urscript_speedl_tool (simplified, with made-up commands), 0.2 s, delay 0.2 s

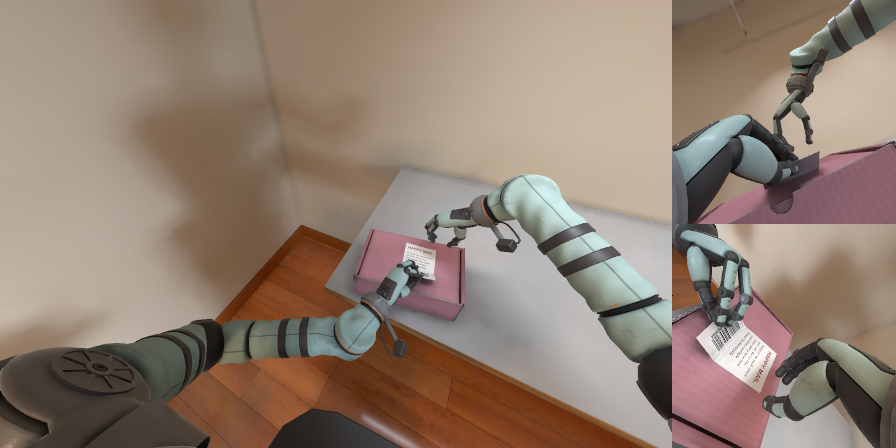R 232 455 385, 3 100 9, -86 -2 50, 26, tips 13 20 104, 17 59 105, 4 59 105. L 160 479 305, 75 47 47, -17 82 -55, 0, tips 13 -34 104, 17 -41 105, 3 -43 104. Base. Head 24 38. Camera 584, -4 70 71, 100 6 0

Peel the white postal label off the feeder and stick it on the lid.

right: speedl(in_tool([0.014, 0.038, 0.082, 0.00, 0.00, 0.00]), a=5)
right: rq_move(172)
right: set_thumb([0.000, 0.000, 0.000])
right: set_index([0.000, 0.000, 0.000])
right: set_middle([0.000, 0.000, 0.000])
left: speedl(in_tool([0.000, 0.000, 0.000, 0.00, 0.00, 0.00]), a=5)
left: rq_move(255)
left: set_thumb([0.000, 0.000, 0.000])
left: set_index([0.000, 0.000, 0.000])
left: set_middle([0.000, 0.000, 0.000])
set_base([0.000, 0.000, 0.00])
set_head([0.00, 0.00])
